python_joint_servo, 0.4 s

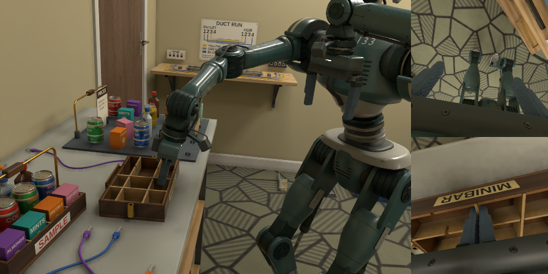R joints 82 2 -100 40 -100 73 -104, 633 -76 862, 18 -12 -98, 55 83 0, 3. L joints 107 46 -83 127 -69 98 -97, 321 145 1092, 0 0 -100, 0 -100 0, 110. Torso joints 407. Base. Camera 984 702 1304, -49 -80 -35, -86 50 6
right.servo_j([1.423, 0.034, -1.749, 0.706, -1.739, 1.281, -1.820])
right.gripper.move(0.003)
left.servo_j([1.875, 0.801, -1.455, 2.219, -1.196, 1.703, -1.685])
left.gripper.move(0.110)
torso.move(0.407)
base.move(0.000, 0.000, 0.000)

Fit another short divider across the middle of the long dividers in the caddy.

right.servo_j([1.419, 0.032, -1.750, 0.701, -1.740, 1.277, -1.821])
right.gripper.move(0.013)
